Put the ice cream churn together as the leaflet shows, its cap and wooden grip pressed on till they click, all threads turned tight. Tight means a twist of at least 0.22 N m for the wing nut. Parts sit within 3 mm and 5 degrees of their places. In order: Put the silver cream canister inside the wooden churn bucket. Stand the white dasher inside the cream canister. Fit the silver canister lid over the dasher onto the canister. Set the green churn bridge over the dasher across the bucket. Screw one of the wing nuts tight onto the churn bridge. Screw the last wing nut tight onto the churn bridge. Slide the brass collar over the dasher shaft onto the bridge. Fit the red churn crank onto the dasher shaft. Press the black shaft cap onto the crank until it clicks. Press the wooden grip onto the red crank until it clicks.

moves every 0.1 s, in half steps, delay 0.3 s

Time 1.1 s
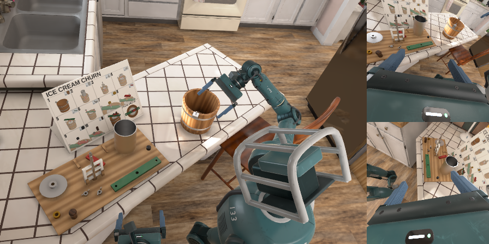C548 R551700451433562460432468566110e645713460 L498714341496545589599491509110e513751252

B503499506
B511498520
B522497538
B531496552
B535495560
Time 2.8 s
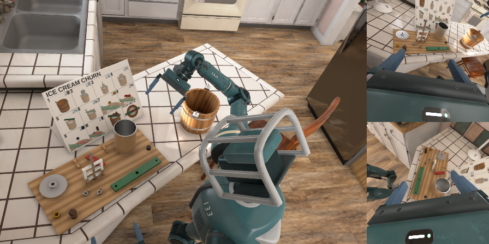C548 R502700446446562444417468545110e591713480 L481714326473545585593491535110e519751244

R446514518481504499500
R424522525474508499500
R411530530472510498500
R407534533475512497500
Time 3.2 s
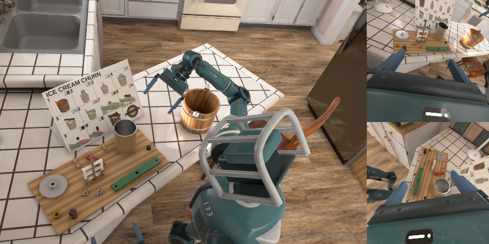C548 R498701447445560441417471548110e590709480 L481714326473545585593491535110e519751244

R408540531481514496500
R413548527489514495500e437418495
R427552517498514489500e437442493
R445552508507514483500
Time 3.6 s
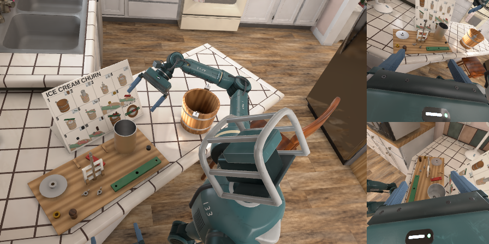C548 R479707454442549435420483558110e583690481 L481714326473545585593491535110e519751244

R467548499515514479500
R486548493520514475500
R501542488521512473500
R509536487519510472500
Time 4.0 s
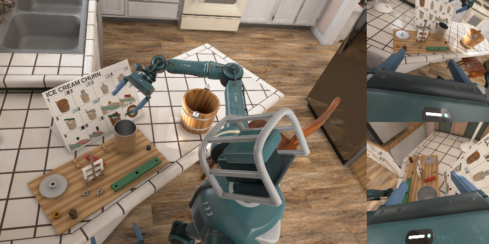C548 R465718457441556441425490565110e571679479 L481714326473545585593491535110e519751244

R515532486519508472500
R519530487518508471500
R519526487515508474500
R517526490512506479500
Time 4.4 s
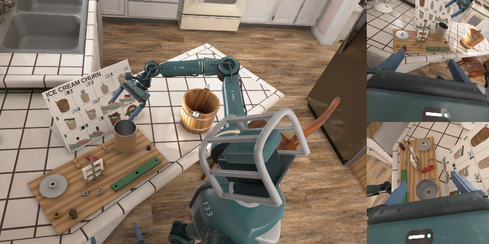C548 R465727454450574455429494570110e566669475 L481714326473545585593491535110e519751244

R513532492510504485500
R509540494507502490500
R505538496
R503534500
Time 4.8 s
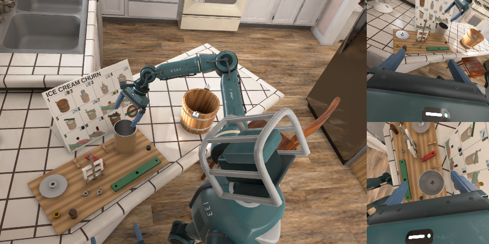C548 R469733452462586466432499574110e561661470 L481714326473545585593491535110e519751244

R502526501500500500500
R500518500
hold
hold
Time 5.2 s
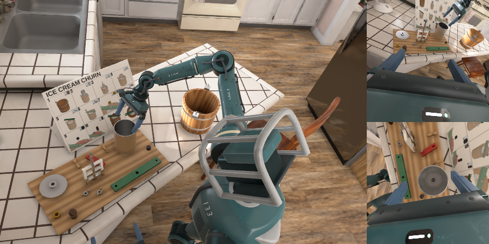C548 R470740451464588469433499574110e558663470 L481714326473545585593491535110e519751244

R500500500
hold
R499500502
R495502507
R490506510498502499500
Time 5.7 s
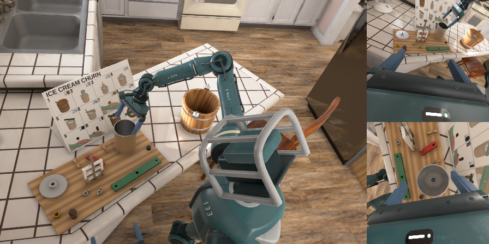C548 R470742451464588469433499574110e558663470 L481714326473545585593491535110e519751244

R492520509
R494532505
R498540503
R499540502
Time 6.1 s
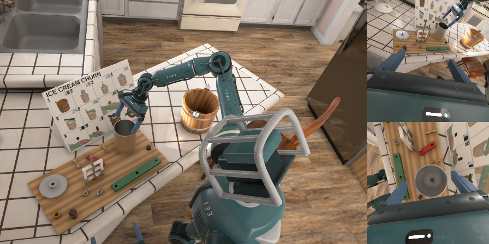C548 R468744453465588468433500575110e556665471 L481714326473545585593491535110e519751244

R500534500
R500526500
R501520498
R500514500
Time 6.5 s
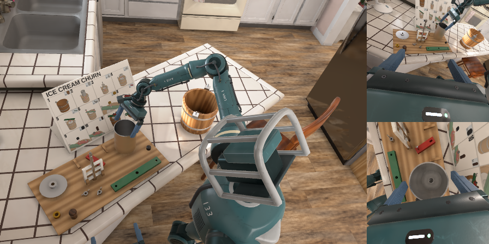C548 R468752453465588468433500575110e554668472 L481714326473545585593491535110e519751244

R500508500
hold
hold
R500500500500500500460
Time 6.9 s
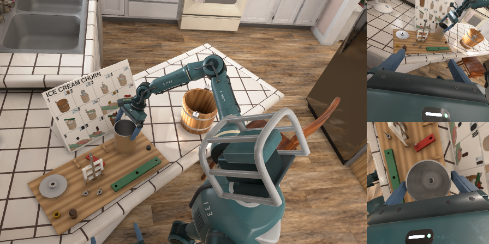C548 R468755453464588468433500575110e553669472 L481714326473545585593491535110e519751244

R500500500500500500460
R500500500500500500460
R500500500500500500460
R500500500500500500490
R500500500500500500490
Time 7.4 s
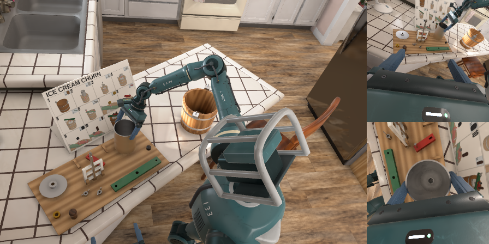C548 R468755453464588468433500575100e553669472 L481714326473545585593491535110e519751244

R500500500500500500490
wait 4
R500486500
R502468501
R513442502499502502500
R531426507499506502500
R557426516500510500500
R580436519500512500500
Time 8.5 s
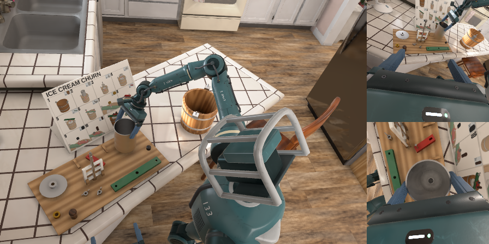C548 R468751453464588468433500575100e556667472 L480714326473545585593491535110e519751244

R588444520500514500500
R591446520500514500500e608482485
R591446520498514499500e606478474
R593444521498514499500e604476463
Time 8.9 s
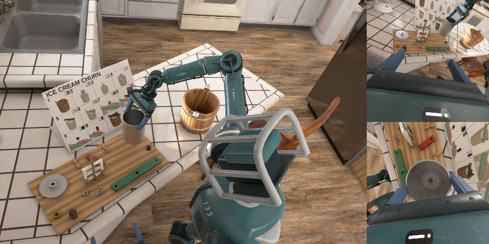C548 R482736457461588471440499580100e577662472 L480714326473545585593491535110e519751244

R592444522500514500500
R592444522501514498500
R593444523501514498500
R593444523500514500500e589500442
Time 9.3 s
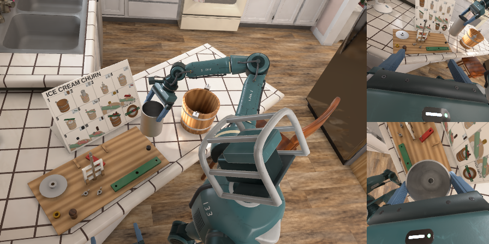C548 R502725461458587475448500586100e599657465 L481714326473545585593491535110e519751244

R593444523500514500500e590530455
R593446523500514500500e586552465
R595450525500516500500e579566470
R597454526501516498500e571570471
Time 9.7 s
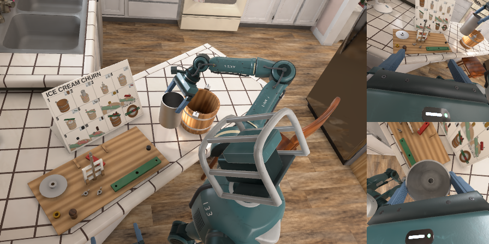C548 R521713466456587480458500591100e619658453 L481714326473545585593491535110e519751244

R601462526501516498500e561574472
R601470526500516500500e552578475
R593476523500516500500e540574481
R583484521500514500500e530566485
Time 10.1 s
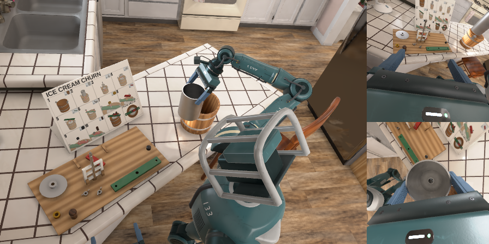C548 R542703471454588485468499595100e635673447 L481714326473545585593491535110e519751244

R563502517500510500500e518556491
R542518512498506499500e512552496
R523528506e506538499
R508530503500502500500e506538499
